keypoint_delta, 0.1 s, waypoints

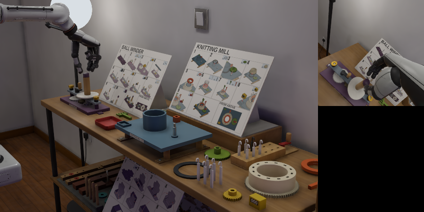R -348 447 2054, 0 100 -1, 71 1 71, 34, tips 22 39 177, 34 94 178, 9 95 178, -14 57 94, -31 55 85. Base. Camera 638, -1 30 96, 100 2 0

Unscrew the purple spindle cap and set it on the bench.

R500517501503499502497500494t499500500i499500500m500500500r500500500l501500500 B500500500
